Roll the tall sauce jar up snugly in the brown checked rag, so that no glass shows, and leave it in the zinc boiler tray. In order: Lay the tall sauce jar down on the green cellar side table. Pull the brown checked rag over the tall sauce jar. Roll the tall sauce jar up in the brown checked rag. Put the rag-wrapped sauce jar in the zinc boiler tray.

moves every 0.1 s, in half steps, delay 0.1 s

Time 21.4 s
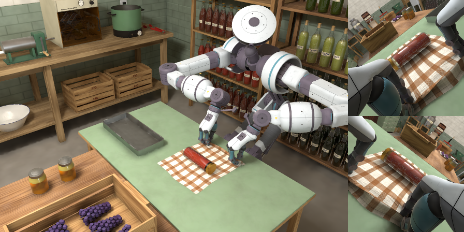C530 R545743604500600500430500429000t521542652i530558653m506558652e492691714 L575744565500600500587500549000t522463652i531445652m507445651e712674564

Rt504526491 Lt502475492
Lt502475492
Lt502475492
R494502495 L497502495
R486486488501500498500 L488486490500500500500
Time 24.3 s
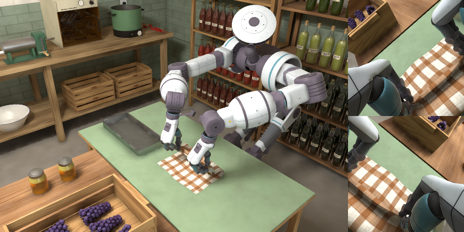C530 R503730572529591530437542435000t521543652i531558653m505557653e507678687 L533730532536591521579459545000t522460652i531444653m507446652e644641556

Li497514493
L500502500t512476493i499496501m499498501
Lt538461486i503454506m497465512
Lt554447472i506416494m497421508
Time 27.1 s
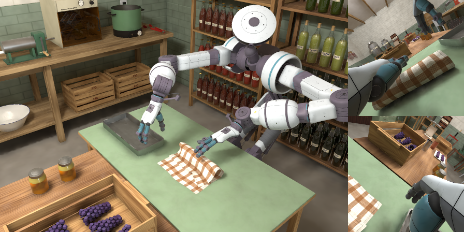C530 R473718584506600507432509427106t521495653i530621654m505621655e491675713 L549742571472594479574535557035t573372592i538323619m507311626e685660555

R464502517489498509500 L503526505t501500500
R485502508 L502512501
Lt501501500
R500500500 Lt499500500
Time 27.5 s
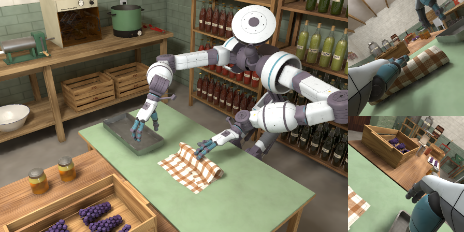C530 R467718587500600500433500426106t521495653i530621654m505621655e488677721 L549746572472594479574535557036t576373591i538323619m507311626e683662555

hold
Lt496498500
hold
L500502500t499500500
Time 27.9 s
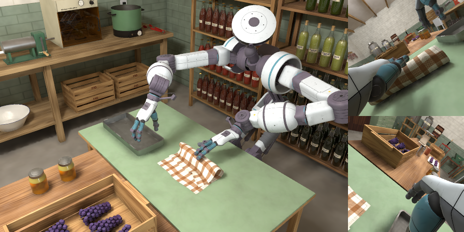C530 R467718587500600500433500426106t521495653i530621654m505621655e488677721 L549746572472594479574535557036t574372592i538323619m507311626e683662555

L500506500
L502508501t499500500
L502508501
L502508501
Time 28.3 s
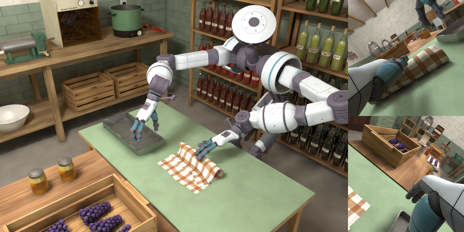C530 R467718587500600500433500426106t521495653i530621654m505621655e488677721 L549747572472594479574535557035t573372591i538323619m507311626e683662554

L498508499
L489508491
L474510481
L458512469
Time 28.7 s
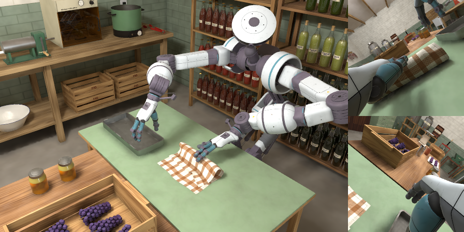C530 R467718587500600500433500426106t521495653i530621654m505621655e488677721 L548749571472594479574535557035t572372592i538323619m507311626e682662554

L446512459
L437510451
L432514447
L429516445t501501502
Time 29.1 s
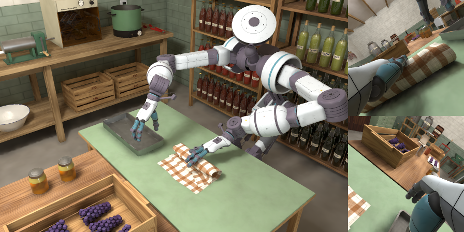C530 R467718587500600500433500426106t521495653i530621654m505621655e488677721 L536751562472594479574535557034t572371590i538323619m507311626e672659553

L429518445t499501503
L430520443t500502504
L429522442t500502504
L429524442
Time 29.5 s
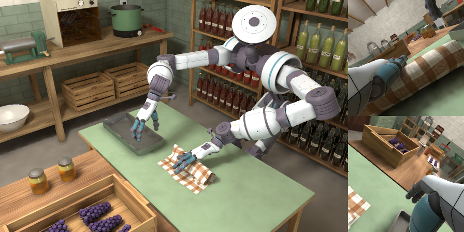C530 R467718587500600500433500426106t521495653i530621654m505621655e488677721 L521751551471593480574535557034t572371590i538323619m507311626e658657552

L429524442t501502503
L428528439t501501502
L430526437t501501501
L430522440t502501500
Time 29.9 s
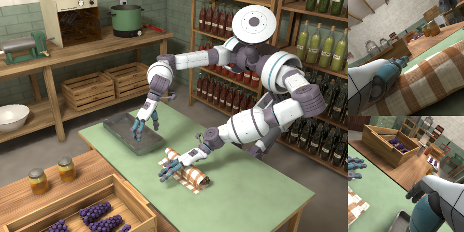C530 R467718587500600500433500426106t521495653i530621654m505621655e488677721 L505752539472594481574534558037t574374594i538323619m507311626e643654553

L432522442
L435520447t499499499
L442518453t497498499
L454518461
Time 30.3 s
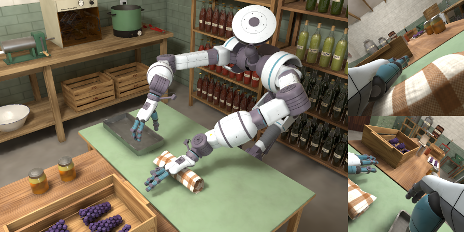C530 R467718587500600500433500426106t521495653i530621654m505621655e488677721 L491754527474594481575533558037t575374593i538323619m507311626e628654556

L465514470
L480508483t498499499
hold
hold
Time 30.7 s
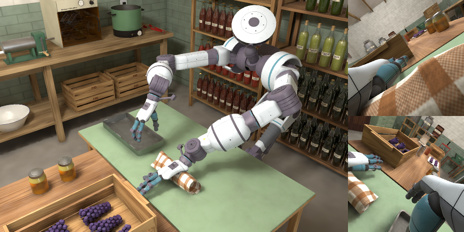C530 R467718587500600500433500426106t521495653i530621654m505621655e488677721 L485756522473594480575534558035t572372592i538323619m507311626e620657558

hold
hold
L501482498
L503460497
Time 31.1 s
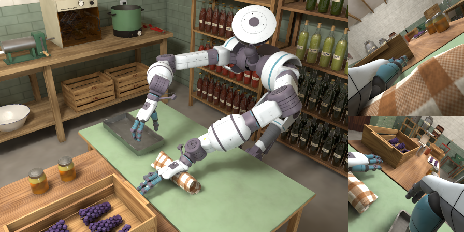C530 R467718587500600500433500426106t521495653i530621654m505621655e488677721 L485756522473594479574534557035t571372592i538323619m507311626e620657558

L515440492t501500500
R503498497 L534438482500500500500
R513502482500502500500 L560450464
R525504461500504500500 L577470453
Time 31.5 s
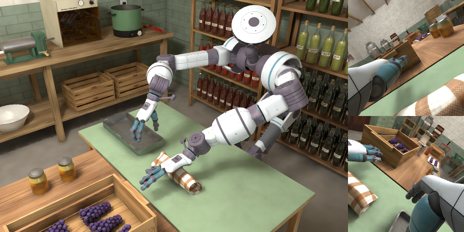C530 R467718587500600500433500426106t521495653i530621654m505621655e488677721 L490744520472594478574535557035t573372592i538323619m507311626e625650558

R538508440500506500500 L588484443t501500500
R544508430500506500500e529494432 L588486443
R548510422499508502500e536494421 L588484446t501500500
R550508419500508503500e544496414 L588482446t499499500
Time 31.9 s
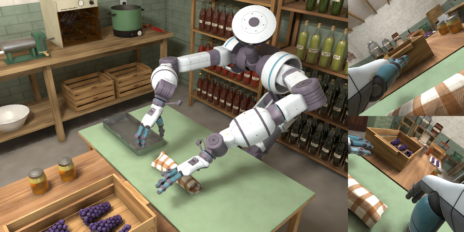C530 R475720574501600500430501429106t521495653i530621654m505621655e493677710 L508740508472594479574535557036t575373592i538323619m507311626e643647555

R554510418500508503500e550496411 L588484446t499500500
R554510415499508502500e554494412 L588486446t501500500
R554510415499508502500e559480416 L583486449t499500500
R552508418499508502500e564470413 L574486453t499500500
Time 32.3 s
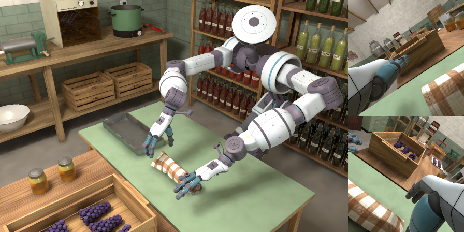C530 R486722557501600500425501433106t521495653i530621654m505621655e503676692 L527736497472594479574535557036t575373592i538323619m507311626e659646554

R548504422499508502500e567478421 L561488463t497499500
R544506430499508502500e568492429 L547492472t498499500
R537506442499506502500 L524496484
R528506455499504502500 L508498494
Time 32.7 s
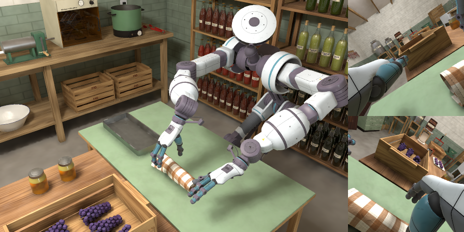C530 R496724541500600501422501438106t521495653i530621654m505621655e518672675 L539734490472594479574535557035t573372592i538323619m507311626e669644555

R514504475
hold
hold
hold
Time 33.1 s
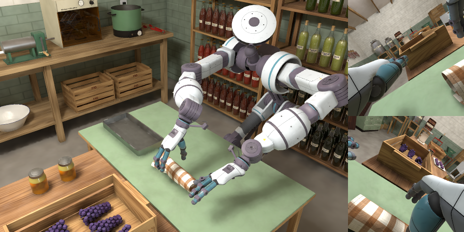C530 R499724537500600500421500439106t521495653i530621654m505621655e525672669 L539734490472594479574535557035t573372592i538323619m507311626e670643556

R513516509500494500500t500503500i500498500m500499500
R524534518500490500500t500507500i500494500m500495500
R521554518500490500500t500509500i500491500m500492500
R512562510t500510500i500490500m500490500e487532512
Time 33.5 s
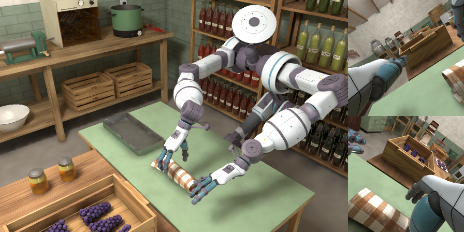C530 R502728539499600500424499435097t521500653i530617654m505618655e521674672 L539734490472594479574535557035t573372592i538323619m507311626e670643556

R505562504t500510500i500490500m500489500e496528505
R503550500t500511500i500490500m500489500e500522503
R500530500t500511500i500489500m500489500
R500510500t500511500i500489500m500489500 L500500500
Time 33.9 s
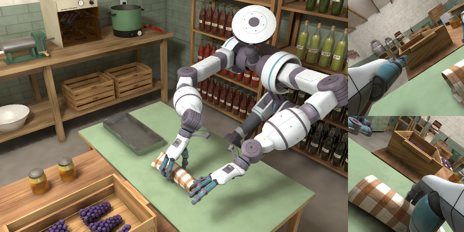C530 R503740540500600500425500434071t521513653i529603654m506604655e520681673 L539734490472594479574535557035t573372592i538323619m507311626e670643556

Rt500510500i500489500m500489500
Rt500509500i500488500m500489500
Rt500498500i500499500m500497500
Rt501511499i500493499m500495498
